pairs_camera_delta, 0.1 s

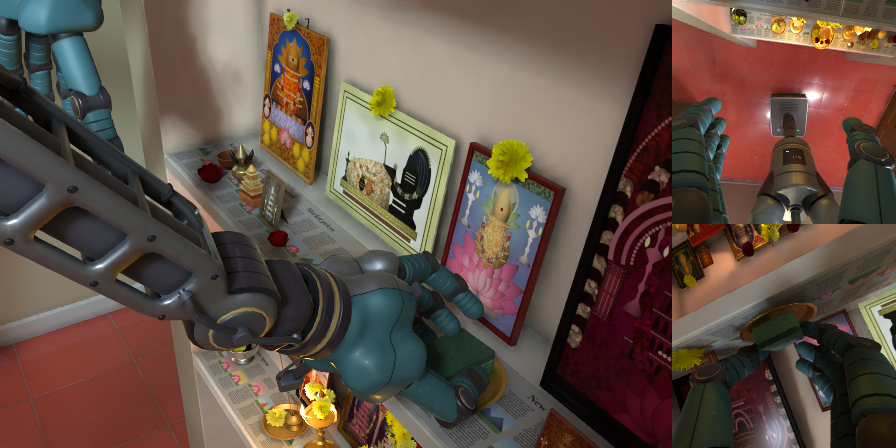R 141 146 799, 67 26 70, -31 -75 58, 45, tips 0 -39 232, 37 38 235, 0 35 234, -37 35 234. L -336 -114 875, 0 86 51, 62 41 -67, 202, tips 0 120 232, 37 -117 234, 0 -117 234, -37 -117 234. Camera 592, 0 -86 -51

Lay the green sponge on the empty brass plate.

R: position x=+0 y=+6 z=+5 rotation rx=+0.1 ry=+0.3 rz=-0.3 grip=-1 thumb thumb_x=+0 thumb_y=+1 thumb_z=+0 index index_x=+0 index_y=-3 index_z=-1 middle middle_x=+0 middle_y=-1 middle_z=+0 ring ring_x=+0 ring_y=-1 ring_z=+0 | L: position x=+0 y=+0 z=+0 rotation rx=+0.0 ry=+0.0 rz=+0.0
